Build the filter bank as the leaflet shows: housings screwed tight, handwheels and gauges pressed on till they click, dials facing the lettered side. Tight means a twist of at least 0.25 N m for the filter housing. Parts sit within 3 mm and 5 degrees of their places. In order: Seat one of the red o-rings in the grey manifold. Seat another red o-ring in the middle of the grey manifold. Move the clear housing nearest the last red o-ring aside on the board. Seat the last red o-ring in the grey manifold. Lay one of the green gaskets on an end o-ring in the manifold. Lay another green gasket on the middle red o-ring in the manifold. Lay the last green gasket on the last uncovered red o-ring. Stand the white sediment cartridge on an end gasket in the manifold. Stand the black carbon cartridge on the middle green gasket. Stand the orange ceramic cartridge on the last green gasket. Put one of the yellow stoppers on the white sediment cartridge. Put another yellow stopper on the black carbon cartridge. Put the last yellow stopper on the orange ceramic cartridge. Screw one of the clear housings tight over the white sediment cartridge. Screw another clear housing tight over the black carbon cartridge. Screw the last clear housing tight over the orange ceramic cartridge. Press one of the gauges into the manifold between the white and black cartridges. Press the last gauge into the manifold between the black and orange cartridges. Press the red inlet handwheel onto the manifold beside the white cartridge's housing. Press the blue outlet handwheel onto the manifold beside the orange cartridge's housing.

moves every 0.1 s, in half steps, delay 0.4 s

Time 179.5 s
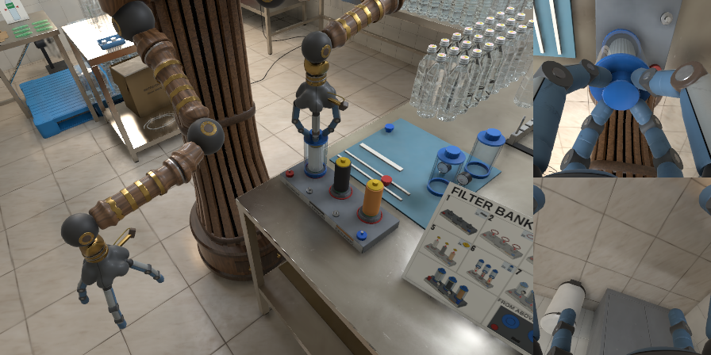C543 R380732386500600500526500404195t500390679i609500679m500609679r391500679e448655465 L532676488500600499482499402036t500527679i529500679m500472679r473500678e608584557

hold
L499498503500500500500
hold
Li486501494m501515493r513499494
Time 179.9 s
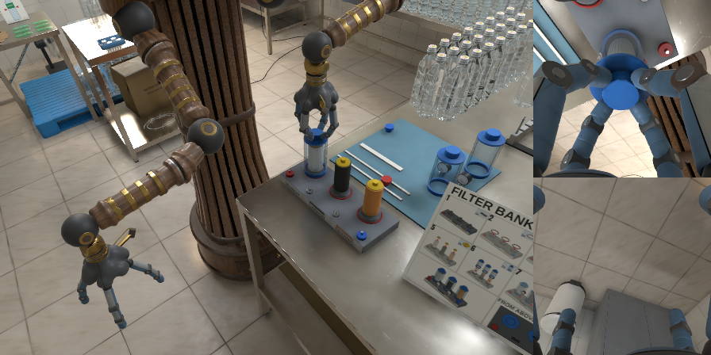C543 R380732386500600500526500404195t500390679i609500679m500609679r391500679e448655465 L532676488500600499437500422036t500527679i529500679m501472679r474500678e608583557

Lt500495497i493501497m501507497r506500497
Lt500501500i500500501m500500501r500501500
Li501500500m500499500r499500500
L499498503500498500500t500501500i502500500m500498500r499500500
L499500503500480500500t500501499i502500499m500498499r498499499
L498500501500454500500t500503499i503500499m500497499r497500499
L498498501500430500500t500506499i505500500m500496500r494500500
L498498501500416500500i504500501e498500494
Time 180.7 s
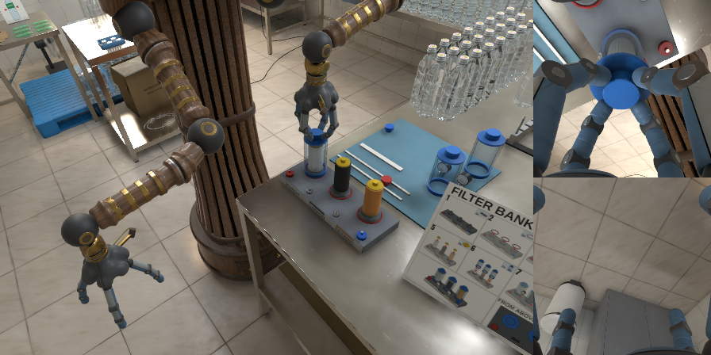C543 R380732386500600500526500404195t500390679i609500679m500609679r391500679e448655465 L533676488500600499437499423040t500530680i531500679m501471679r472500679e608583557

L499498503502410499500t500502500i501500500
L499498503502408499500m499498500
L497500502500406500500e496502493
L498500501499406498500
